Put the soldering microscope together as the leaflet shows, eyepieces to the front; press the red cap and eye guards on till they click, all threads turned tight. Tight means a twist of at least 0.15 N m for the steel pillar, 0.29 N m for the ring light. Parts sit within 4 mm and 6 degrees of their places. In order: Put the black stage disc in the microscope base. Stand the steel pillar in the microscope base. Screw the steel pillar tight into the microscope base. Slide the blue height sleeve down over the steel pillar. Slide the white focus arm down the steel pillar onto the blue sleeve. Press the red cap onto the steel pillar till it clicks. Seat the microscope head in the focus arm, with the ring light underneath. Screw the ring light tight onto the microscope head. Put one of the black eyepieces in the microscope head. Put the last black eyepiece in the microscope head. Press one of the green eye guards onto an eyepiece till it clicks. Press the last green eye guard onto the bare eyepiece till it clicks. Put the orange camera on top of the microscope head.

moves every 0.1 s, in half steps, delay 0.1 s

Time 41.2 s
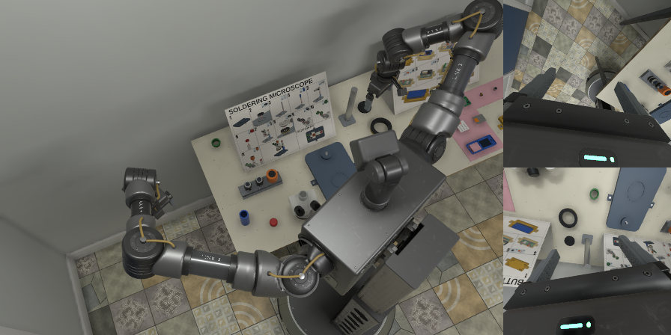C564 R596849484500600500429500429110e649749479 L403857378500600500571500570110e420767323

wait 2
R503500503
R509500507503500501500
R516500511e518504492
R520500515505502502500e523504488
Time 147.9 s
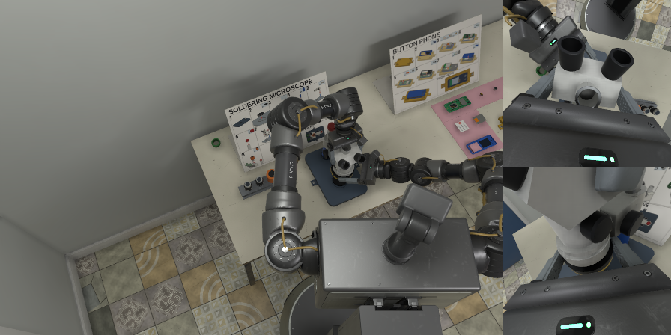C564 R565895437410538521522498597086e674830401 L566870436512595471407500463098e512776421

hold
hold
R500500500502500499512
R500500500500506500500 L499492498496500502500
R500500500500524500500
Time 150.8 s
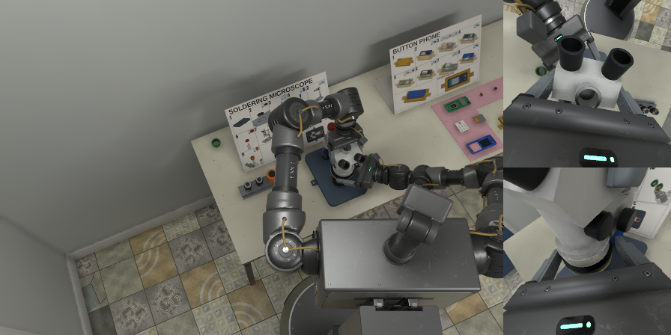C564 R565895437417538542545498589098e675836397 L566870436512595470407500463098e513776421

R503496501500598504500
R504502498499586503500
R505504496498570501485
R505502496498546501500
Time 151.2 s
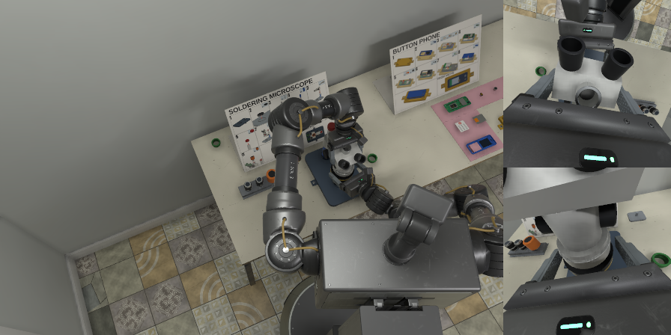C564 R565894438456537582588500547098e659858383 L566870436512595470407500463098e513776421

R501500497500526500500
R501498502502496499500
R499498503504466498500
R497496503504436498500e628418562
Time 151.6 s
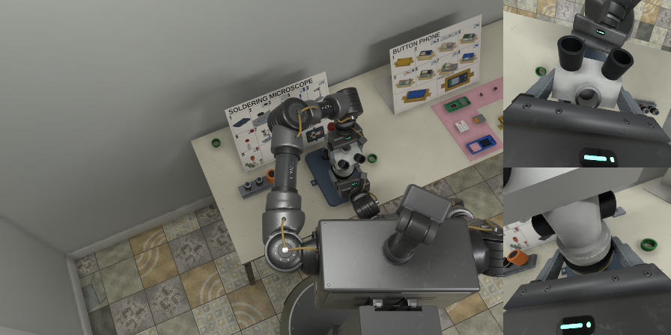C564 R565895437473538588596501529087e647865378 L566870436512595470407500463098e513776421

R496496500504418498500
R497498497503404497500e614368581
R496500495501398497500
R498500495500408496500
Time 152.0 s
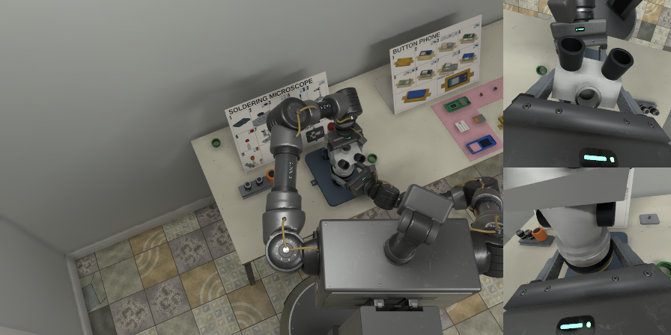C564 R565895437433537565569499572087e671846391 L566870436513595471407501462098e512776421

R500500496500424496511
R501500497500452496500
R501498497501480497500
R501500497500510500500
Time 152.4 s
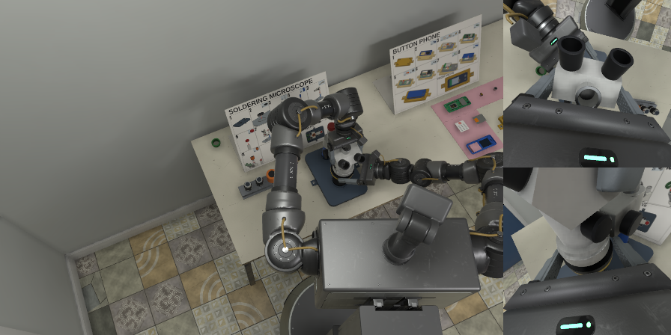C564 R565895437410538523524498597098e674830401 L566870436512595470407500463098e513776421

R501498497500534500500
R500498500501560502500
R499496503501580502500e484582448
R501498502499594503500
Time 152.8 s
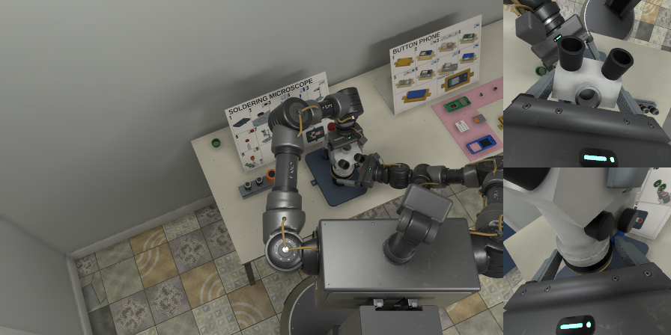C564 R565894437416538540542498591098e675835397 L566870436512595470407500463098e513776421

R501496502500598504500
R504502498497590503500
R505504496496574502485
R505502498498552501500
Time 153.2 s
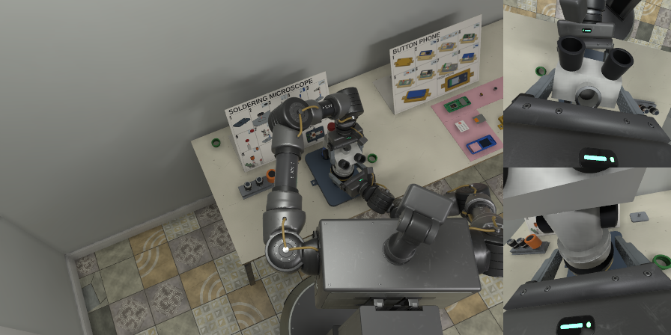C564 R565894438454537581587500549098e660857384 L566870436512595470407500463098e513776421

R503502497500530500500
R503498501502502499500
R500498500504472498500
R498496501504442498500e620428559
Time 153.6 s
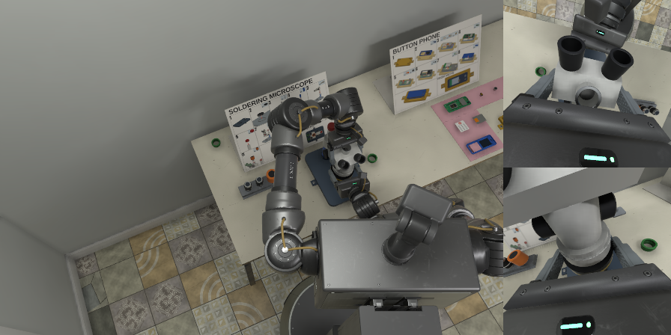C564 R565895437473538588596501529087e646865378 L566870436512594470407500463098e513776421

R496496500504420498500
R497498497503406497500 L504494498
R498500495501400497500e583372575
R499500494500404496500
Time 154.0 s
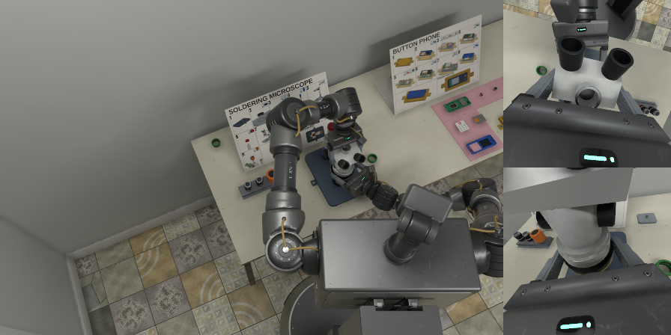C564 R565895438436537567572499569087e670847390 L566870436513595471407501462098e511776421

R499500494500420496500
R500500496500446496500
R501500497501472497500
hold
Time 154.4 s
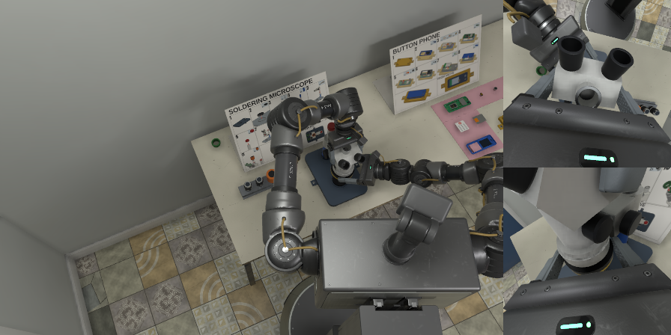C564 R565895437411538524525498597087e674830401 L566870436512595470407500463098e512776421

hold
hold
R502500499502502499511
R502500499502506499500
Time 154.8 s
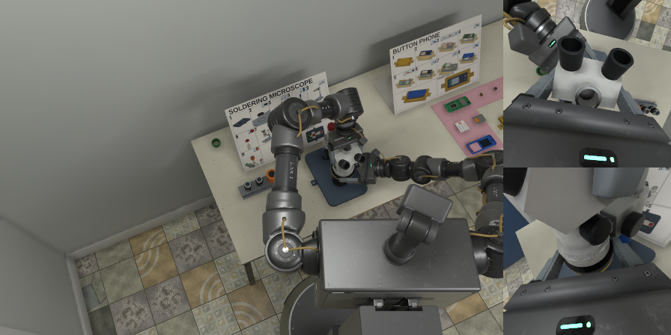C564 R565895437410538520521498598087e673829402 L566870436512595470407500463098e513776421

R499498498500524500500
R497498499500544500500
R497498499501568502500
R499496503502586504500e473594444
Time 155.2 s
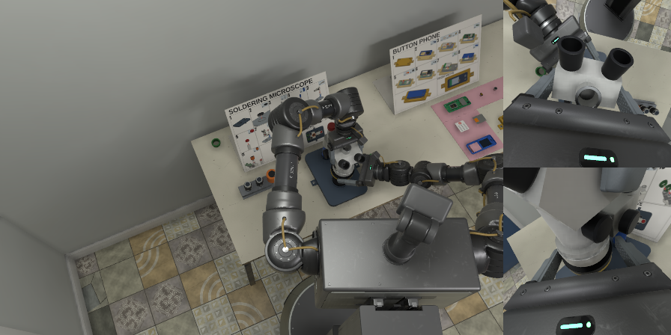C564 R565895437414538534536498593098e675833399 L566870436512594469407500463098e513776421

R501496502500596504500
R503498501499598503500
R505502498497584503500
R505504496496566502485
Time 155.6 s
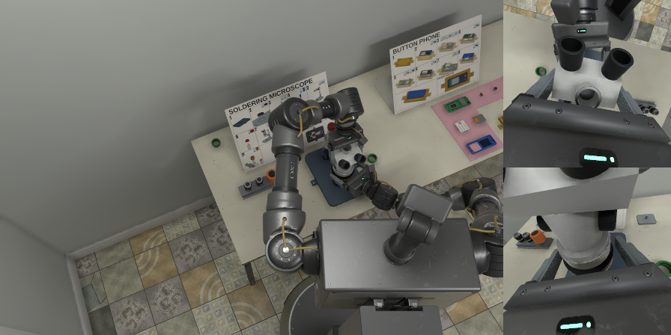C564 R565894438448537577583499556098e664854387 L566870436512595470407500463098e513776421

R505500498500542500500
hold
R501498502502490499500
R498496501504460498500
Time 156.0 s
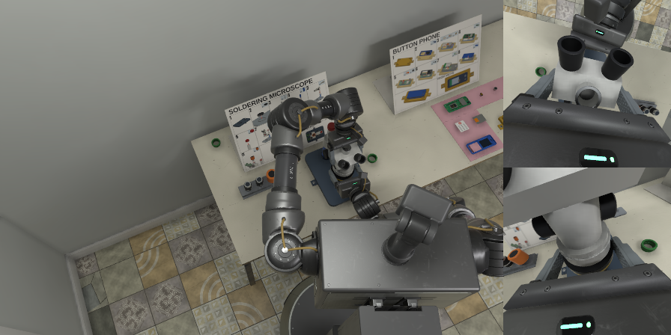C564 R565895437474538589596501528087e646865378 L566870436512594469407500463098e513776421

R496496502504432498500e630414563
R496496500504414498500
R496498495502404499500e606368578
R498500495501400497500
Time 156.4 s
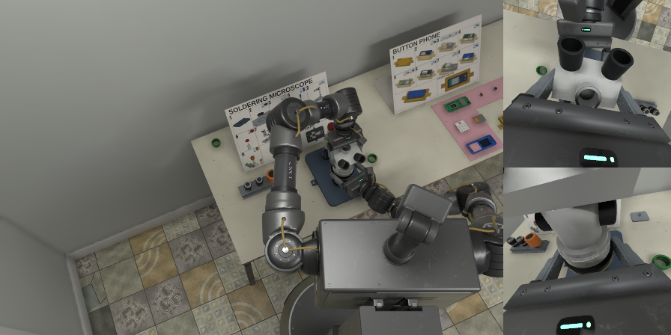C564 R565895438442537573578499562087e667851388 L566870436513595471407501462098e512776421

R499500494500412496500
R502500495500428496511
R500500496499458498500
R501500497499486498500
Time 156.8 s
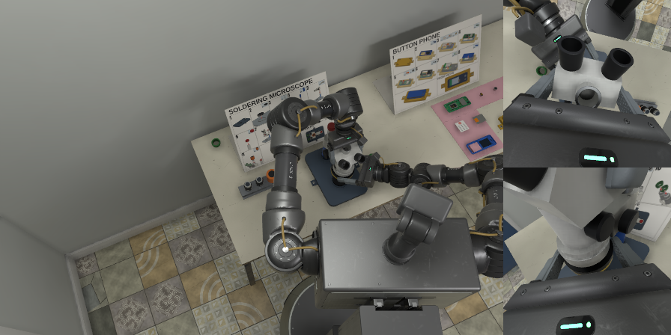C564 R565895437412538528529498596087e674831400 L566870436512595470407501463098e512776421

R501500497500516500500
R500496500500538500500
R498498501501564502500
R499496503501584502500e479588446
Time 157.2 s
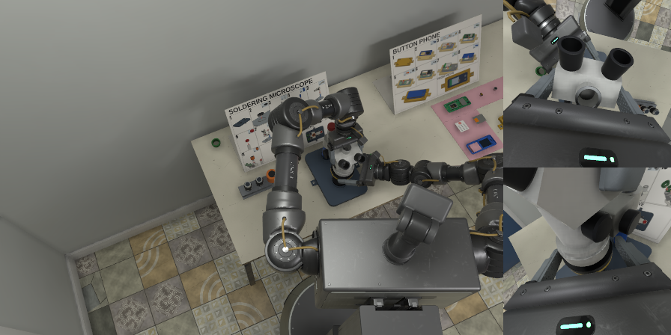C564 R565895437413538532534498594098e675832399 L566870436512595470407500463098e513776421

R500498500499596503500
R503496501499598503500
R504502498499586503500
R505504496498570501485
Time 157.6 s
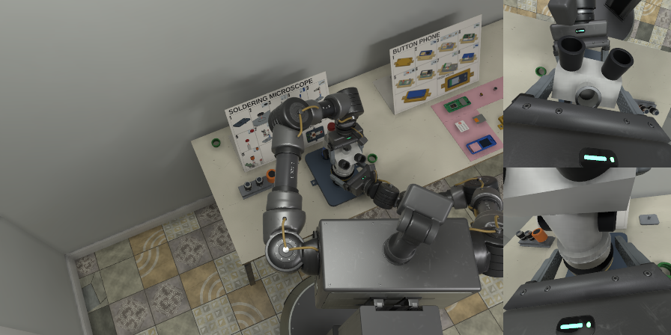C564 R565894438445537575581499559098e665852387 L566870436512595470407500463098e513776421

R505502498500548500500
R504500498500526500500
R501498502503496501500
R499498503502466499500
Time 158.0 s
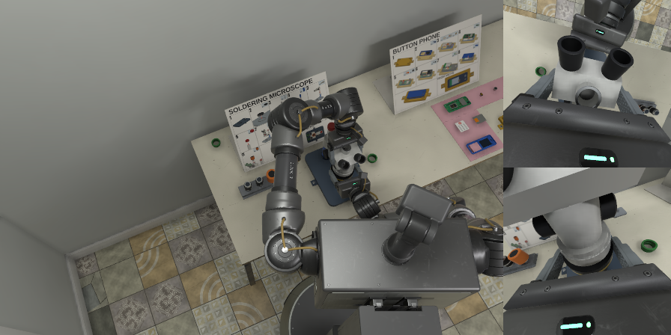C564 R565895437474538589596501528086e646865378 L566870436512594469407500463098e513776421

R497496503504436498500e628420562
R496496500504418498500
R497498497502406499500
R496498495501398497500e575372576 L501494497
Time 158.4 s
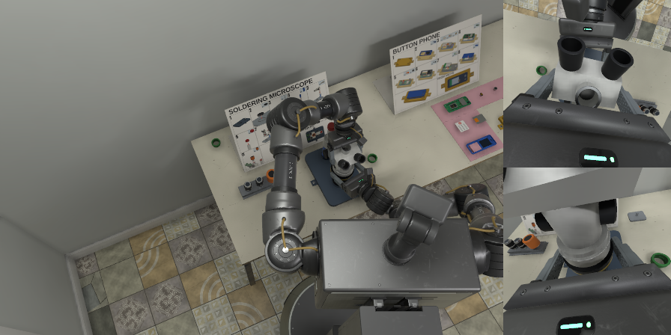C564 R565894438445537575580499559086e665852387 L566870436513595471407501462098e512776421

R498500495500406496500
R500500496500422496512
R500500496498452496500
hold
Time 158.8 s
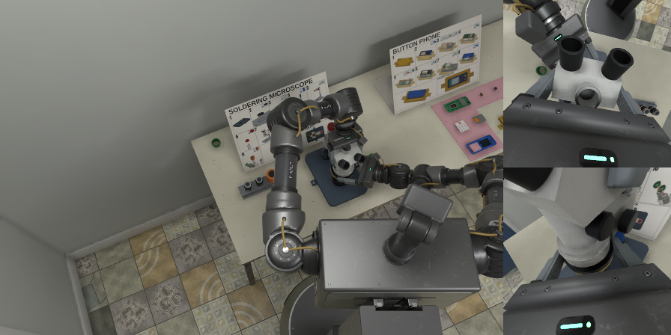C564 R565894437412538530531498595087e675832400 L566870436512595470407500463098e512776421

R501500497500510500500
R500498500501534502500
R500498500501560502500
R500498500501580502500
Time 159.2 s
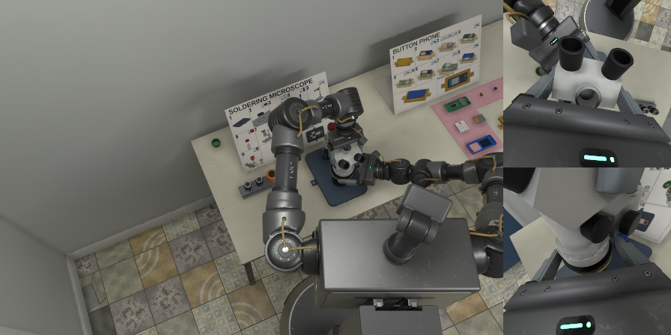C564 R565895437413538530532498595098e675832400 L566870436512595470407500463098e513776421

R501498502499594503500e449608437
R503496501499598503500
R504498498499590503500e374622422
R505504496496574502485
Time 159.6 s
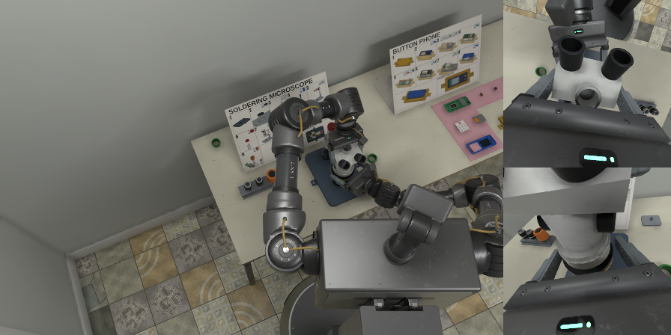C564 R565894438443537574579499561098e666851388 L566870436512594469407500463098e513776421

R505504498498552501500
R504502498500530500500
R502500499502500499500
R500500500502470499500
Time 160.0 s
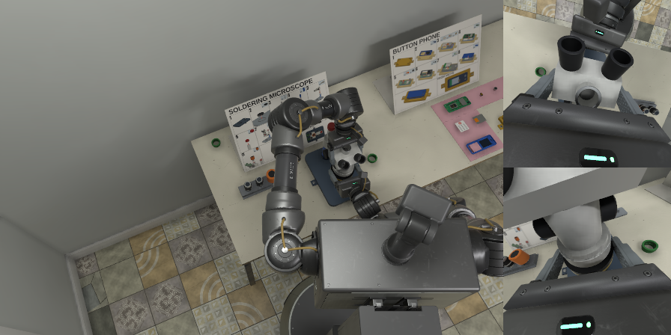C564 R565894438474538589596501528087e646865378 L566870436512594469407500464098e513776421

R498498501504442498500e622426560
R497498499504420498500
R497498497503406497500
R498500495501400497500e583370575
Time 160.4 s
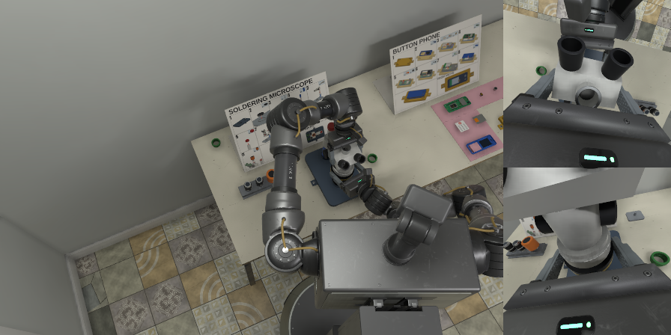C564 R565894438447537577582499557087e664853387 L566870436513595471407501462098e512776421

R499500494500404496500
R501502493500420496500
R502502495500444496500
R503502497499472498500
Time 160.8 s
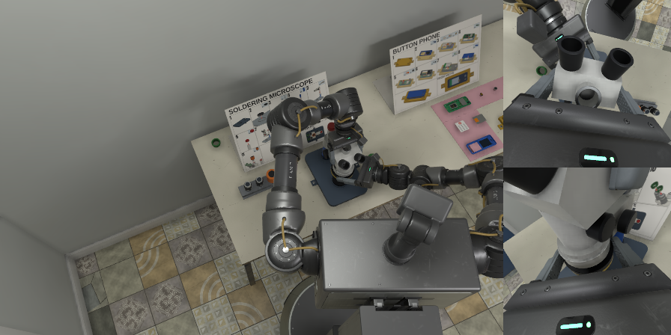C564 R564894437413537531533498594087e674832400 L566870436512595470407501463098e512776421

hold
hold
hold
R502500499501502497511
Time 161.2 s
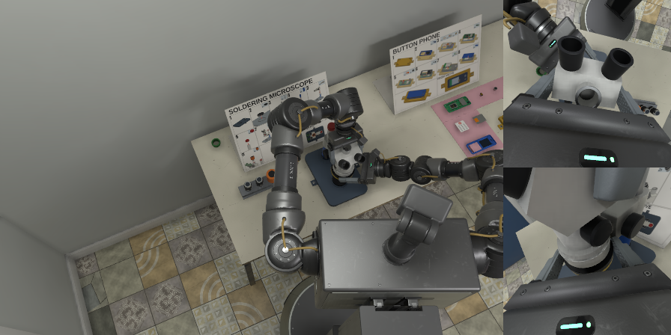C564 R565894437410538521521498598087e673829402 L566870436512595470407500463098e513776421

R502500499501506497500
R503500501500522500500
R500498500501544502500
R500498500501568502500
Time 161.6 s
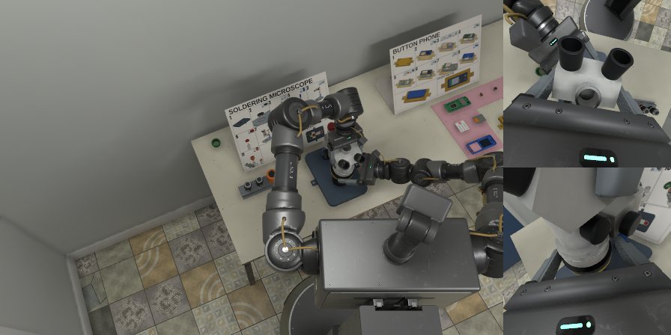C564 R565894437412538529531498595098e674830401 L566870436512594469407500463098e513776421

R500496500499586503500
R501498502499596503500e432616434
R503498501499598503500
R504502498498584501500e368616422
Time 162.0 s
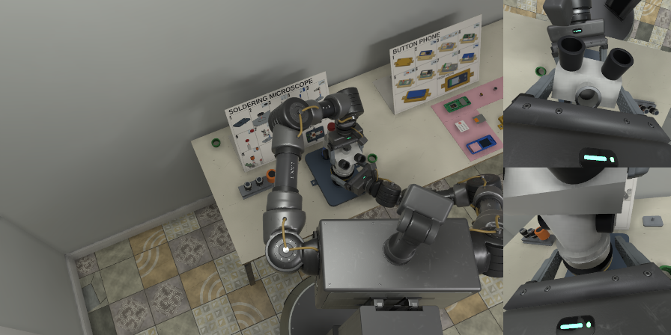C564 R565894438442537573578499563098e670847390 L566870436512594469407500463098e513776421

R505504496498566501485
R505502496500542500500
hold
R501498502503488501500
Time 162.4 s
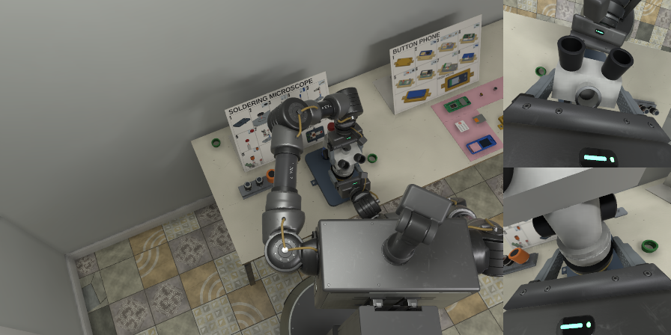C564 R565895437473538589596500529086e647865378 L566870436512594470407500463098e513776421

R497496503503460501500e589452544
R497494503504434498500e630408572
R496496502502416499500
R496498500501402497500
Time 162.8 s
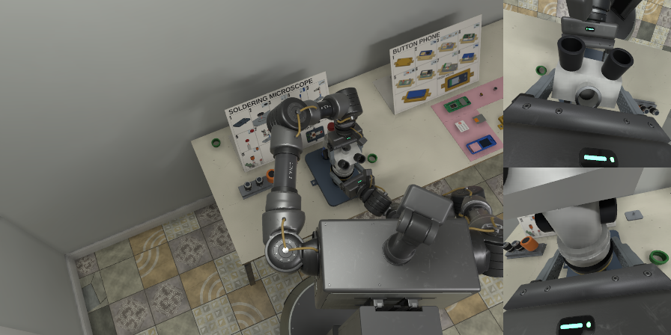C564 R565894437448537577583499556086e660857384 L566870436512595471407501462098e512776421

R497500497501400497500
R498500496500412496500e523400562
R498500496500430496512
R501500497499458498500
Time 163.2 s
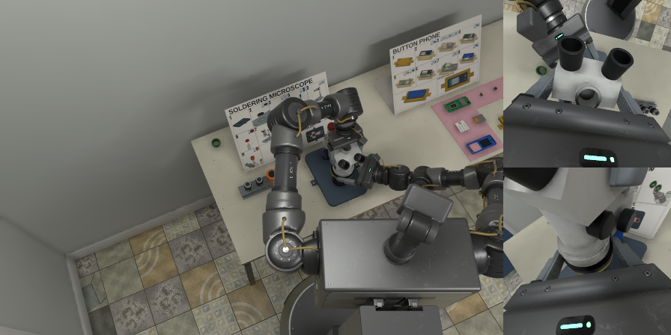C564 R565894437413538532534498594086e675834398 L566870436512595470407500463098e512776421

R501498497500486500500
R500498500500516500500
R499498498500540500500
R498498501500564500500
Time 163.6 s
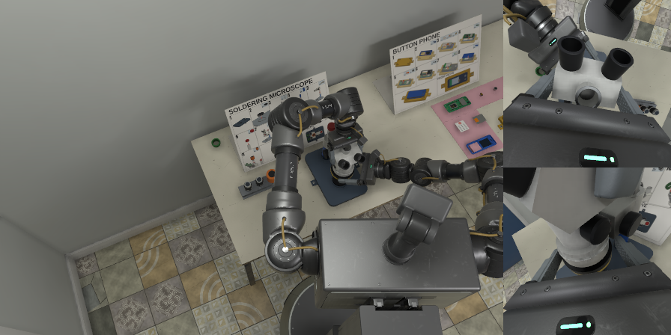C564 R565894437412538528529498596098e674830401 L566870436512594469407500463098e513776421

R499498503501584502500e479588446
R501498502501596502500
R502498499500598504500
R505500498497586503500
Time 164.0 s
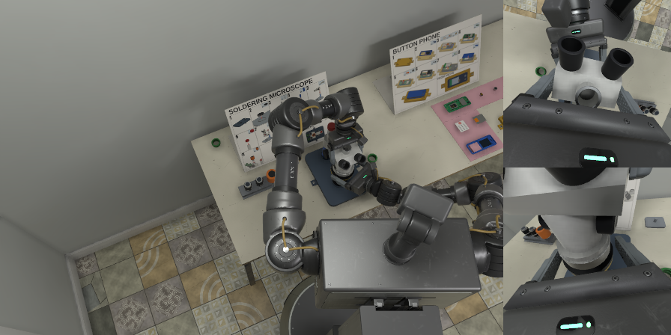C564 R565894438440537571576499565098e670846391 L566870436512594469407500463098e513776421

R505502496496570502485
R505502498500548500500
R502502499502526499500
R501500502502496499500
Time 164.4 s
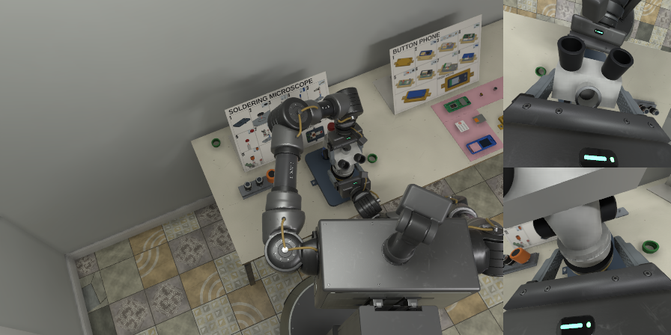C564 R565894437473538588596501529089e648864379 L566870436512594469407500463098e513776421

R499496503502464499500
R498496501504436498500e628420564
R497496499504418498500
R497498497501406497500
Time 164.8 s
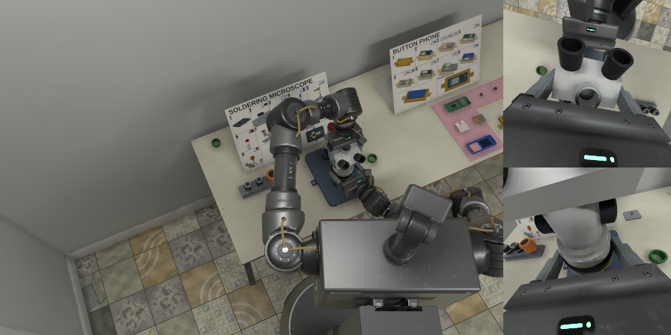C564 R565894438450537579584499553087e659858384 L566870436513595471407501462098e512776421

R496498495501400497500
R498500495501406497500e531392565
R500500496500424496511
R501500497498452496500
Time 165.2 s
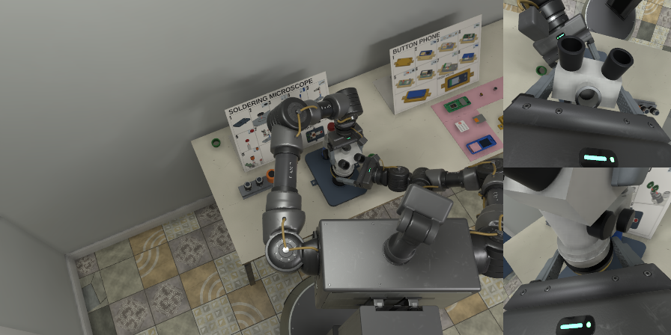C564 R565894437414537534536498593087e675835397 L566870436512595471407500463098e512776421

R501498497499480498500
R501498497500508500500
R501498497500534500500
R500498500501560502500
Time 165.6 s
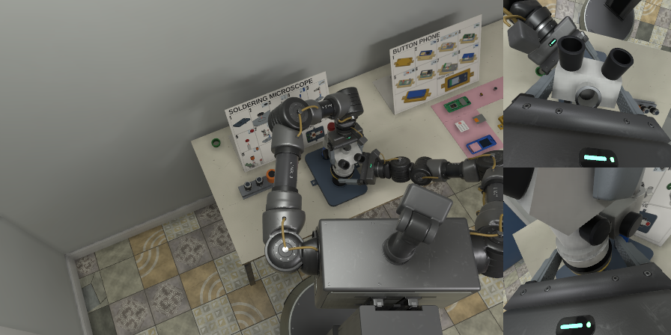C564 R565894437411538526528498596098e674830401 L566870436512595470407500463098e513776421

R498498501501582502500
R501498502501594502500e450610437
R503496501499598503500
R504500500497590503500e376624421
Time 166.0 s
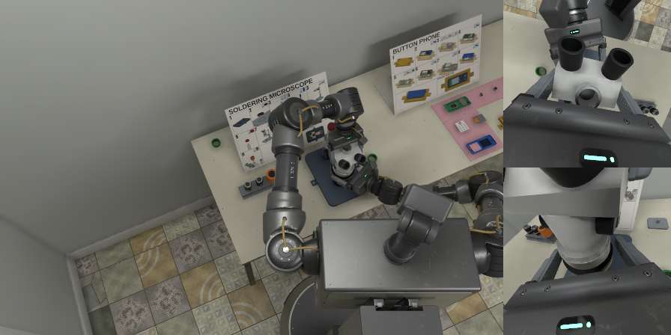C564 R565894438437537569574499568098e671845392 L566870436512595469407500463098e513776421

R505504496497574503485
R505504496498552501500
R503500497500530500500
R502498499502502499500
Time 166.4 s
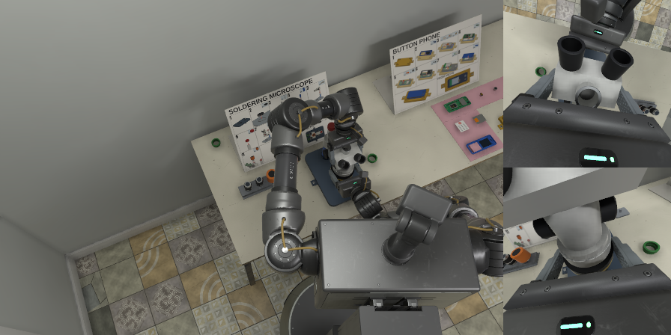C564 R565894438472538588595501530086e649864379 L566870436512594469407500464098e513776421

R501498502504474498500
R499496503504446498500e614430557
R496496500504422498500
R496498495501408497500e622372580
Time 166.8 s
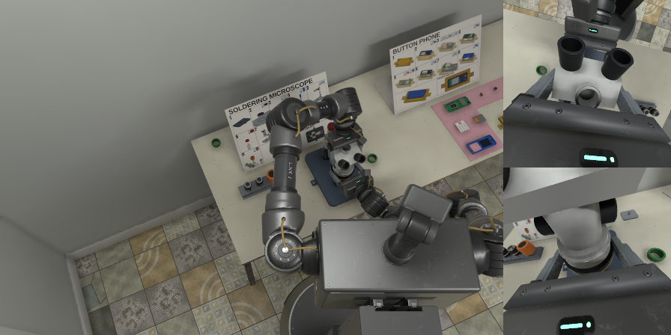C564 R565894438454537581587499549086e657859383 L566870436513595471408501462098e512776421

R497500493501400497500
R499500492498406496500
R502502490498418496500
R505500491498446496500
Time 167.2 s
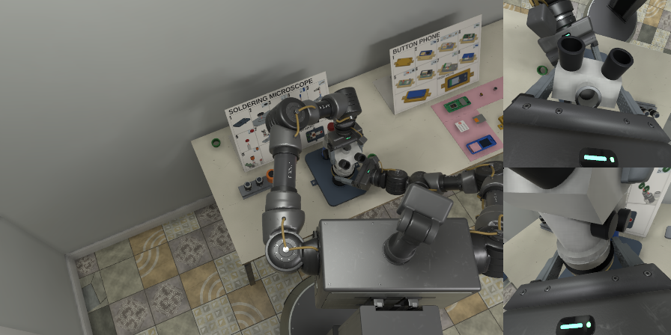C564 R564894438417537541543498590087e674837396 L566870436514594470408501461098e511777421

R506500493499470498500
hold
hold
hold
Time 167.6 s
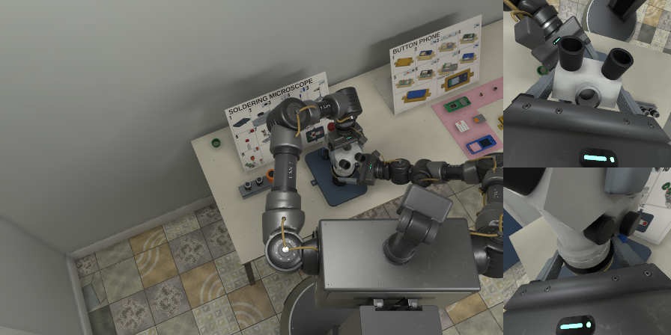C564 R565894437412538527528498596087e674831400 L567870436514594470408501461098e512777421

R499498498500500500500
hold
hold
hold
R499498498500500500500
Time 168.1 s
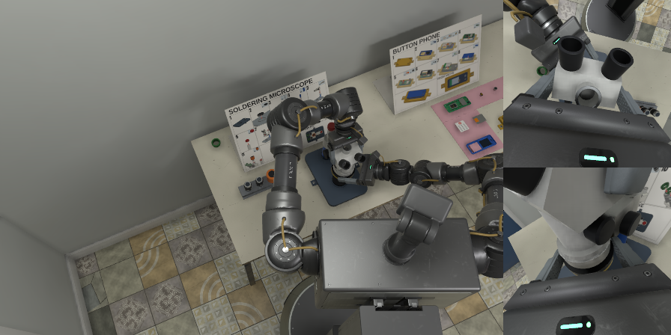C564 R565894437412538528530498595087e674831400 L567870436513594470408501462098e512776421

hold
hold
hold
R502498499500498500519
hold
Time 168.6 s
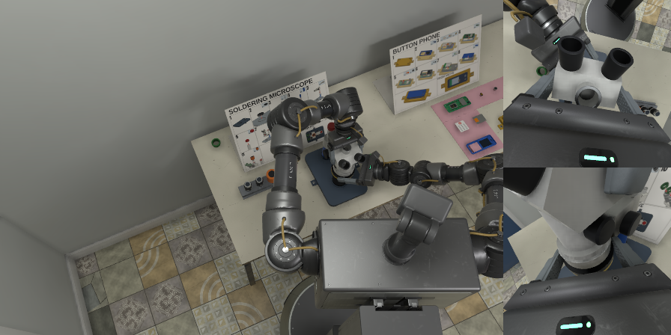C564 R564894437412538529530498595087e674832400 L566870436513594470407501462098e512776421

hold
hold
hold
hold
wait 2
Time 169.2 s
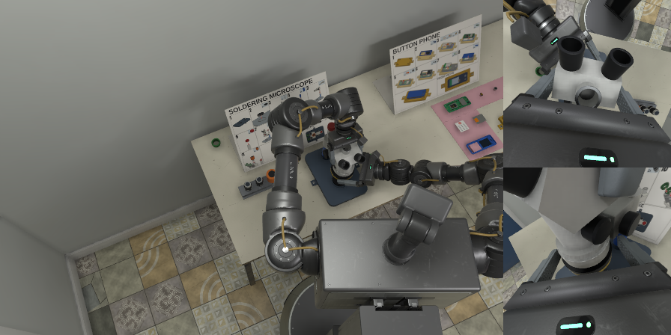C564 R565894437412538528530498596106e674831400 L566870436512594469407500463098e513776421

R498498495499496498500
R499498494499492498500
hold
hold
L499494498500500500512
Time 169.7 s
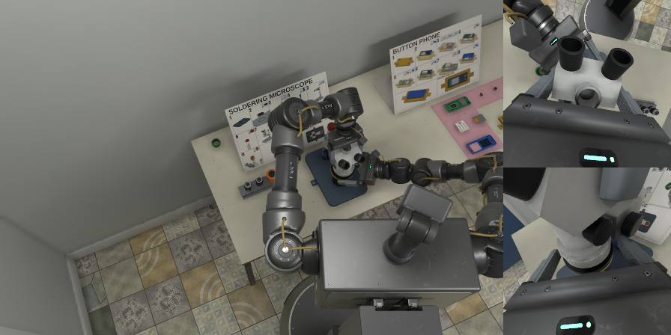C564 R565894437411538525526498596106e674830401 L566870436512594470407500463098e513776421

L499498498
hold
L499502498
hold
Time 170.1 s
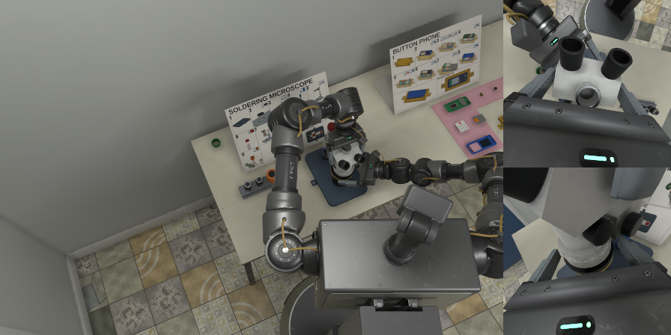C564 R565894436411538525526498597106e674830401 L566869436512595470407500463110e513776421

hold
hold
hold
hold
R504500498 L500496500
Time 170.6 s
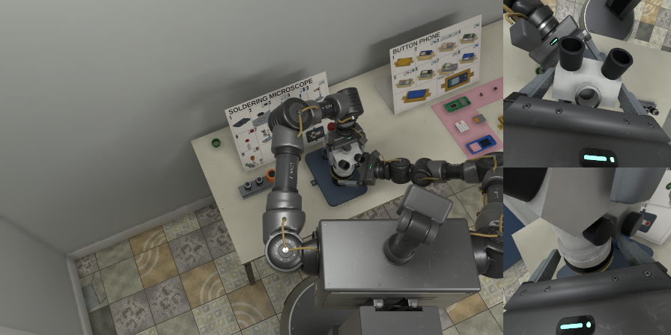C564 R565894436411538525526498597106e674830401 L566870435512594470407500463110e513776421

R524500494 L496478506
R549500487 L495454513
R570498480 L492434521
R579498476 L490424522500500500460
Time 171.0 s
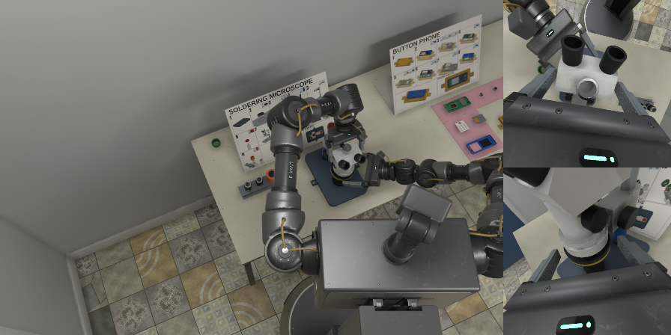C564 R571894435411539525526498596106e678830399 L565864437512594470407500463110e513773420

R572500480 L478422520500496500460
R553500486 L462430517502488499460
R527500492 L428458505502476495460
R507500497 L396492491501464493466
